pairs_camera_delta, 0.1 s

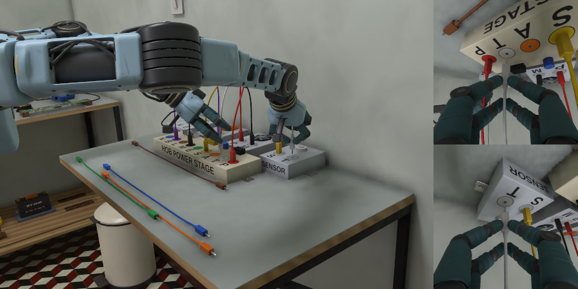R 187 -27 1015, 30 49 82, -92 -9 39, 4, tips 19 -11 129, 19 10 130, -19 5 128, -19 -5 128. L 13 -31 1045, 77 60 24, -9 -27 96, 4, tips 18 9 129, 19 -11 130, -19 -6 128, -19 4 128. Base. Camera 1199, -7 -95 -30

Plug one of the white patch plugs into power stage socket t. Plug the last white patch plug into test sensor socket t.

R: position x=+2 y=+0 z=+6 rotation rx=+0.5 ry=+0.4 rz=+0.2 grip=-4 thumb thumb_x=+0 thumb_y=+28 thumb_z=-18 index index_x=-1 index_y=-42 index_z=-36 middle middle_x=+0 middle_y=-36 middle_z=-33 ring ring_x=+0 ring_y=+36 ring_z=-33 | L: position x=+6 y=+1 z=+1 rotation rx=-0.2 ry=+0.3 rz=-1.6 grip=-4 thumb thumb_x=+1 thumb_y=-29 thumb_z=-19 index index_x=+1 index_y=+44 index_z=-38 middle middle_x=+0 middle_y=+36 middle_z=-33 ring ring_x=+0 ring_y=-36 ring_z=-33 | base forward=+0 left=+0 turn_left=+0.0
